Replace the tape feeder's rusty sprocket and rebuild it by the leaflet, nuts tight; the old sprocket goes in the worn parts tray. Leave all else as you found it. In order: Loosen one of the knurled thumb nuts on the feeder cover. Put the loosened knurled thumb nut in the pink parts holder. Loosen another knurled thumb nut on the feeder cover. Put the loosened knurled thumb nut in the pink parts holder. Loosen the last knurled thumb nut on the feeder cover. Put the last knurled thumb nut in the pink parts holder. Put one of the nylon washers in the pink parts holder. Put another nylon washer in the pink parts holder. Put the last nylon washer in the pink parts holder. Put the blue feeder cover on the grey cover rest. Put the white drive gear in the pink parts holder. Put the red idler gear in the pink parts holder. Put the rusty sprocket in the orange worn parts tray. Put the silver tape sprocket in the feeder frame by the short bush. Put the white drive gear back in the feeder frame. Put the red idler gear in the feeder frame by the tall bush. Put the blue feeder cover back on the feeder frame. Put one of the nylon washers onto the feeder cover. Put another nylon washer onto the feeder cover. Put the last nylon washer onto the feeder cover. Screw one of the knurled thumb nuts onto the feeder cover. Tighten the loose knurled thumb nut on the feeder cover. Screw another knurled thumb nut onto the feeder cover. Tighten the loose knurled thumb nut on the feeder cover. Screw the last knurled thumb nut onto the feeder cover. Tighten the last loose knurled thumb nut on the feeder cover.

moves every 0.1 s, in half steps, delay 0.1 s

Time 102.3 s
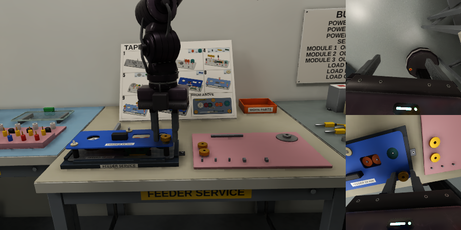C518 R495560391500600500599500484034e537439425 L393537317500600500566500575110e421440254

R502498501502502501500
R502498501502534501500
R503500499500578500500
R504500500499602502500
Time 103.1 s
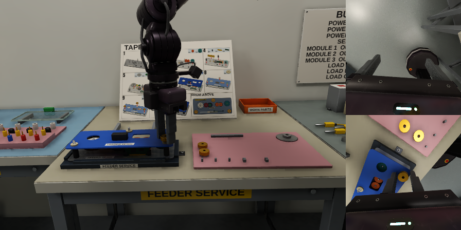C518 R495560392500600500548500412032e544446426 L393537317500600500566500575110e421440254

R503500499500608500500
R503500499500610500500
R503500499500610500500
R503498499500610500500
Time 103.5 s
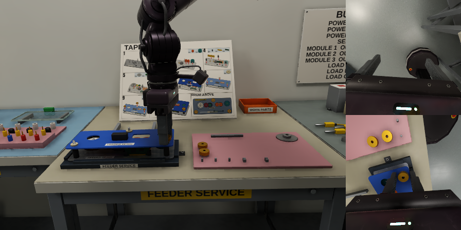C518 R495560391500600500467500406032e549453426 L393537317500600500566500575110e421440254

R502498501500610500500
R503500499500610500500e510518495
R503500499500610500500
R503498499500608500500
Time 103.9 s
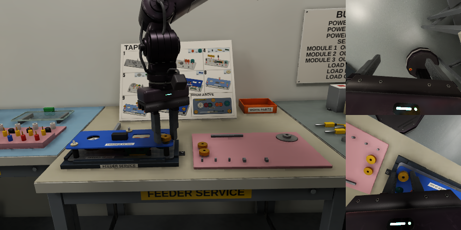C518 R495560392500600500408500461032e553458425 L393537317500600500566500575110e421440254

R503500499500610500500
R503500499500610500500
R503498499500608500500
R503498499500608500500e505518491
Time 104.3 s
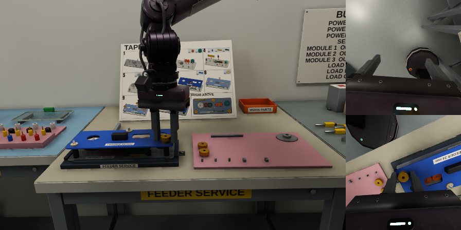C518 R495560392500600500409500542032e557463423 L393537317500600500566500575110e421440254

R503500499500610500500
R503500499500610500500
R502500501500610500500
R503500499500610500500
